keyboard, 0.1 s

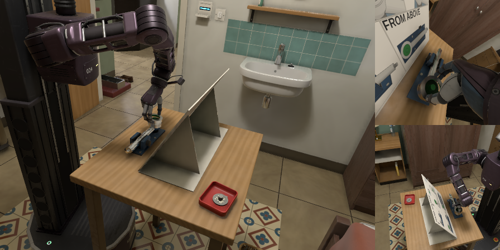R -87 477 880, 6 100 6, -53 9 -84, 46, tips 13 10 105, 20 68 106, 5 68 105, -8 34 54, -18 33 48. Base. Camera 1356, 4 50 87, 100 -9 0

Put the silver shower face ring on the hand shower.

> f1 s1 i1 l1 x3
